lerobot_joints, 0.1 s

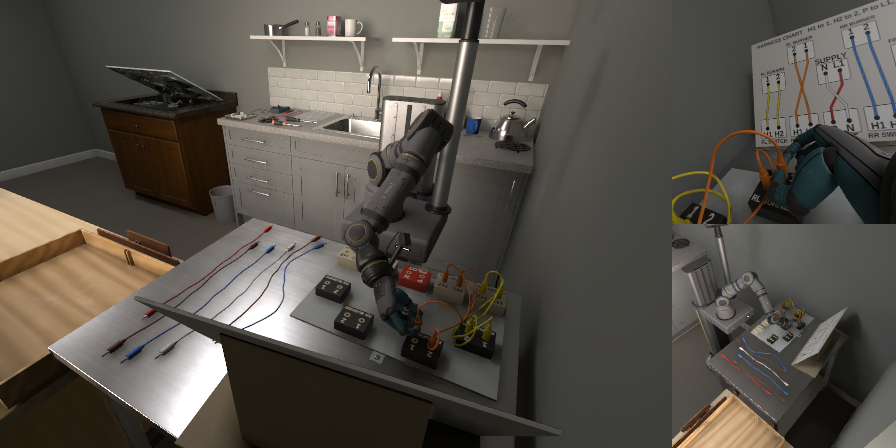R joints -52 47 -48 104 -51 -57 127, 563 260 161, 0 85 -52, 100 0 0, 2, tips 15 28 90, 16 47 92, 5 38 53. Torso joints 547. Base. Camera 1021 322 621, -78 -40 -49, -47 88 1
{"j1.pos": -52.0, "j2.pos": 47.5, "j3.pos": -48.1, "j4.pos": 103.7, "j5.pos": -50.6, "j6.pos": -57.3, "j7.pos": 127.0, "grip.pos": 3, "thumb_x.pos": 14.6, "thumb_y.pos": 27.9, "thumb_z.pos": 89.8, "index_x.pos": 16.3, "index_y.pos": 47.4, "index_z.pos": 91.8, "middle_x.pos": 5.4, "middle_y.pos": 37.7, "middle_z.pos": 52.9, "t1.pos": 547.2, "forward.pos": 0.0, "left.pos": 0.0, "turn_left.pos": 0.0}

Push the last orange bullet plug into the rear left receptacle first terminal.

{"j1.pos": -54.7, "j2.pos": 46.9, "j3.pos": -50.2, "j4.pos": 103.2, "j5.pos": -55.5, "j6.pos": -51.8, "j7.pos": 128.0, "grip.pos": 1, "thumb_x.pos": 17.6, "thumb_y.pos": 36.9, "thumb_z.pos": 85.8, "index_x.pos": 17.5, "index_y.pos": 38.8, "index_z.pos": 86.5, "middle_x.pos": 5.5, "middle_y.pos": 37.0, "middle_z.pos": 53.7, "t1.pos": 547.2, "forward.pos": 0.0, "left.pos": 0.0, "turn_left.pos": 0.0}
